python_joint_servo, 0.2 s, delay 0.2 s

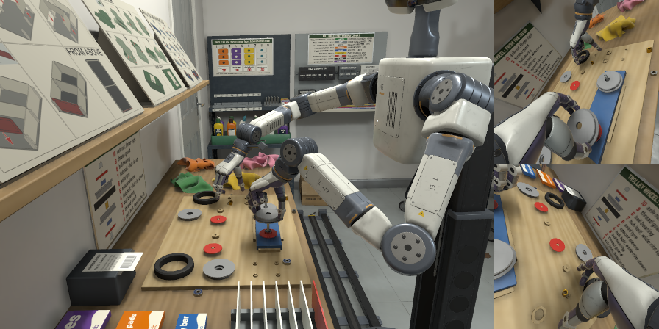R joints 65 52 -83 96 65 -43 13, 588 -200 62, -1 0 -100, 81 58 -1, 80, tips 14 -9 124, 19 103 125, 5 68 116, -10 40 66, -21 39 59. L joints 26 25 -36 120 34 -85 11, 473 67 103, -1 0 -100, -77 64 0, 65, tips 15 -8 125, 24 -87 125, 6 -88 125, -10 -43 56, -22 -42 51. Torso joints 759. Base. Camera 550 966 522, -2 -96 -29, -100 3 -2
right.servo_j([1.135, 0.899, -1.452, 1.667, 1.142, -0.747, 0.227])
right.gripper.move(0.080)
right.move_thumb(0.014, -0.009, 0.124)
right.move_index(0.019, 0.103, 0.125)
right.move_middle(0.005, 0.068, 0.116)
right.move_ring(-0.010, 0.040, 0.066)
right.move_little(-0.021, 0.039, 0.059)
left.servo_j([0.453, 0.444, -0.633, 2.100, 0.601, -1.484, 0.191])
left.gripper.move(0.065)
left.move_thumb(0.015, -0.008, 0.125)
left.move_index(0.024, -0.087, 0.125)
left.move_middle(0.006, -0.088, 0.125)
left.move_ring(-0.010, -0.043, 0.056)
left.move_little(-0.022, -0.042, 0.051)
torso.move(0.759)
base.move(0.000, 0.000, 0.000)

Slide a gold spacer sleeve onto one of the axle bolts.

right.gripper.move(0.070)
right.move_thumb(0.015, -0.012, 0.123)
right.move_index(0.016, 0.105, 0.124)
right.move_middle(0.006, 0.044, 0.076)
right.move_ring(-0.010, 0.040, 0.065)
left.gripper.move(0.050)
left.move_thumb(0.016, -0.019, 0.124)
left.move_index(0.023, -0.082, 0.125)
left.move_middle(0.006, -0.080, 0.124)
left.move_ring(-0.011, -0.044, 0.055)
left.move_little(-0.021, -0.041, 0.051)
